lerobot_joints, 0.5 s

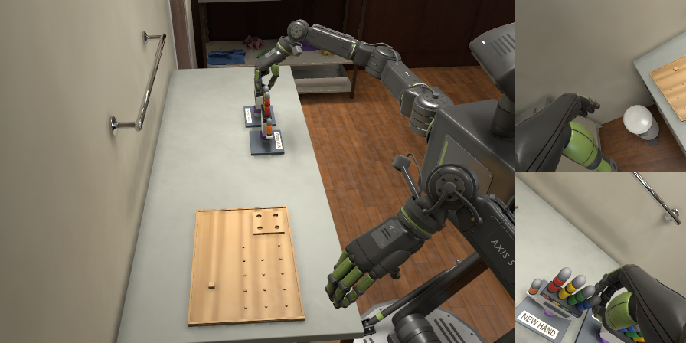R joints 89 99 -75 64 99 -69 -27, 335 -731 213, 1 -2 -100, 98 -19 1, 1, tips 14 40 123, 26 63 126, 7 49 122, -10 43 56, -22 42 51. L joints 100 54 -62 114 78 -101 55, 455 223 336, 0 0 -100, -100 0 0, 96, tips 15 12 123, 21 -106 124, 4 -106 125, -13 -107 122, -28 -104 102. Torso joints 339. Base. Camera 758 646 949, -21 -76 -61, -96 28 -1
{"right_j1.pos": 89.4, "right_j2.pos": 99.2, "right_j3.pos": -74.6, "right_j4.pos": 63.8, "right_j5.pos": 98.6, "right_j6.pos": -68.6, "right_j7.pos": -26.8, "right_grip.pos": 1, "right_thumb_x.pos": 14.2, "right_thumb_y.pos": 39.5, "right_thumb_z.pos": 122.6, "right_index_x.pos": 26.0, "right_index_y.pos": 63.1, "right_index_z.pos": 126.2, "right_middle_x.pos": 6.5, "right_middle_y.pos": 48.7, "right_middle_z.pos": 122.2, "right_ring_x.pos": -10.4, "right_ring_y.pos": 43.3, "right_ring_z.pos": 55.7, "right_little_x.pos": -22.0, "right_little_y.pos": 41.9, "right_little_z.pos": 50.8, "left_j1.pos": 99.8, "left_j2.pos": 53.6, "left_j3.pos": -62.1, "left_j4.pos": 113.8, "left_j5.pos": 77.6, "left_j6.pos": -101.2, "left_j7.pos": 55.1, "left_grip.pos": 100, "left_thumb_x.pos": 15.0, "left_thumb_y.pos": 12.0, "left_thumb_z.pos": 123.1, "left_index_x.pos": 21.1, "left_index_y.pos": -105.7, "left_index_z.pos": 124.2, "left_middle_x.pos": 4.0, "left_middle_y.pos": -106.2, "left_middle_z.pos": 125.3, "left_ring_x.pos": -12.6, "left_ring_y.pos": -106.9, "left_ring_z.pos": 121.5, "left_little_x.pos": -28.2, "left_little_y.pos": -104.4, "left_little_z.pos": 102.2, "t1.pos": 339.5, "forward.pos": 0.0, "left.pos": 0.0, "turn_left.pos": 0.0}

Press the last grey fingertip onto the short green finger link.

{"right_j1.pos": 89.4, "right_j2.pos": 98.9, "right_j3.pos": -73.9, "right_j4.pos": 64.0, "right_j5.pos": 97.8, "right_j6.pos": -69.3, "right_j7.pos": -26.3, "right_grip.pos": 0, "right_thumb_x.pos": 17.2, "right_thumb_y.pos": 56.4, "right_thumb_z.pos": 115.6, "right_index_x.pos": 22.0, "right_index_y.pos": 49.1, "right_index_z.pos": 121.2, "right_middle_x.pos": 5.5, "right_middle_y.pos": 45.7, "right_middle_z.pos": 120.2, "right_ring_x.pos": -10.8, "right_ring_y.pos": 42.8, "right_ring_z.pos": 55.3, "right_little_x.pos": -21.6, "right_little_y.pos": 41.8, "right_little_z.pos": 50.7, "left_j1.pos": 99.7, "left_j2.pos": 53.7, "left_j3.pos": -62.1, "left_j4.pos": 113.9, "left_j5.pos": 77.6, "left_j6.pos": -101.1, "left_j7.pos": 55.0, "left_grip.pos": 100, "left_thumb_x.pos": 15.0, "left_thumb_y.pos": 12.0, "left_thumb_z.pos": 123.1, "left_index_x.pos": 21.1, "left_index_y.pos": -105.6, "left_index_z.pos": 124.2, "left_middle_x.pos": 4.0, "left_middle_y.pos": -106.2, "left_middle_z.pos": 125.3, "left_ring_x.pos": -12.6, "left_ring_y.pos": -106.9, "left_ring_z.pos": 121.5, "left_little_x.pos": -28.2, "left_little_y.pos": -104.3, "left_little_z.pos": 102.2, "t1.pos": 339.6, "forward.pos": 0.0, "left.pos": 0.0, "turn_left.pos": 0.0}
